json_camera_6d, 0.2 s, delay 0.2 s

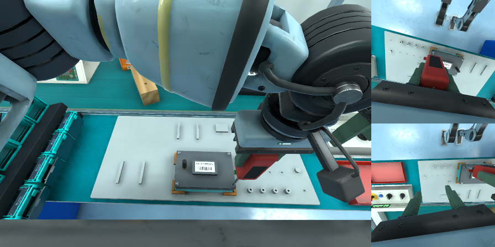R 294 21 281, 0 58 82, -99 14 -10, 59. L 129 70 309, 0 60 80, -100 0 0, 42. Base. Head 0 54. Camera 518, 0 -58 -81
{"right": {"position": [0.294, 0.021, 0.281], "rotation": [0.172, 0.803, -0.570, -0.985, 0.143, -0.096], "gripper": 0.059}, "left": {"position": [0.129, 0.070, 0.309], "rotation": [-0.004, 0.803, -0.596, -1.000, -0.003, 0.003], "gripper": 0.042}, "base": [0.000, 0.000, 0.000], "head": [0.001, 0.948]}

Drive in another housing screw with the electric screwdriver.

{"right": {"position": [0.294, 0.021, 0.281], "rotation": [0.172, 0.803, -0.571, -0.985, 0.143, -0.096], "gripper": 0.059}, "left": {"position": [0.128, 0.074, 0.315], "rotation": [-0.020, 0.801, -0.598, -1.000, -0.017, 0.012], "gripper": 0.032}, "base": [0.000, 0.000, 0.000], "head": [0.001, 0.948]}
